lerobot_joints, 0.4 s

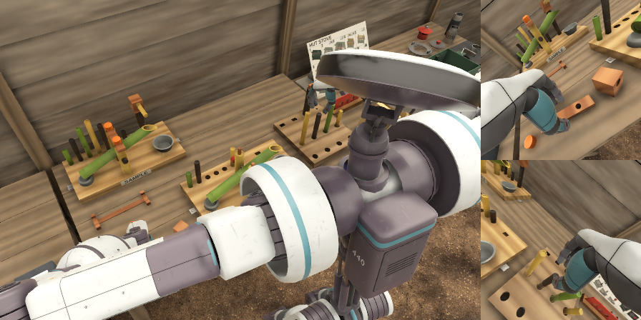R joints 40 65 -35 114 61 -59 13, 623 -336 994, 0 0 -100, 91 42 0, 35, tips 21 30 153, 30 86 155, 6 86 154. L joints 50 94 -92 126 0 -33 93, 375 476 828, 1 -1 -100, -100 -6 -1, 46, tips 21 -24 154, 30 -91 155, 6 -91 155. Torso joints 551. Base. Camera -297 423 1985, 60 -26 -76, -39 -92 1
{"right_j1.pos": 39.9, "right_j2.pos": 65.1, "right_j3.pos": -35.0, "right_j4.pos": 113.8, "right_j5.pos": 60.7, "right_j6.pos": -59.3, "right_j7.pos": 12.9, "right_grip.pos": 30, "right_thumb_x.pos": 21.5, "right_thumb_y.pos": 29.9, "right_thumb_z.pos": 153.1, "right_index_x.pos": 30.1, "right_index_y.pos": 86.0, "right_index_z.pos": 154.5, "right_middle_x.pos": 5.8, "right_middle_y.pos": 85.6, "right_middle_z.pos": 154.1, "left_j1.pos": 50.4, "left_j2.pos": 94.3, "left_j3.pos": -92.4, "left_j4.pos": 125.7, "left_j5.pos": -0.3, "left_j6.pos": -33.2, "left_j7.pos": 93.1, "left_grip.pos": 39, "left_thumb_x.pos": 21.3, "left_thumb_y.pos": -24.4, "left_thumb_z.pos": 153.6, "left_index_x.pos": 29.5, "left_index_y.pos": -90.8, "left_index_z.pos": 154.9, "left_middle_x.pos": 5.6, "left_middle_y.pos": -91.0, "left_middle_z.pos": 154.5, "t1.pos": 551.5, "forward.pos": 0.0, "left.pos": 0.0, "turn_left.pos": 0.0}

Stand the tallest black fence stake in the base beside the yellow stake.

{"right_j1.pos": 36.9, "right_j2.pos": 64.5, "right_j3.pos": -35.9, "right_j4.pos": 111.7, "right_j5.pos": 59.1, "right_j6.pos": -55.2, "right_j7.pos": 11.2, "right_grip.pos": 30, "right_thumb_x.pos": 21.6, "right_thumb_y.pos": 30.0, "right_thumb_z.pos": 153.2, "right_index_x.pos": 30.1, "right_index_y.pos": 86.1, "right_index_z.pos": 154.5, "right_middle_x.pos": 5.9, "right_middle_y.pos": 85.0, "right_middle_z.pos": 154.1, "left_j1.pos": 50.4, "left_j2.pos": 94.3, "left_j3.pos": -92.4, "left_j4.pos": 125.8, "left_j5.pos": -0.2, "left_j6.pos": -33.3, "left_j7.pos": 93.0, "left_grip.pos": 39, "left_thumb_x.pos": 21.3, "left_thumb_y.pos": -24.5, "left_thumb_z.pos": 152.7, "left_index_x.pos": 29.5, "left_index_y.pos": -90.9, "left_index_z.pos": 154.9, "left_middle_x.pos": 5.6, "left_middle_y.pos": -90.9, "left_middle_z.pos": 154.5, "t1.pos": 551.5, "forward.pos": 0.0, "left.pos": 0.0, "turn_left.pos": 0.0}
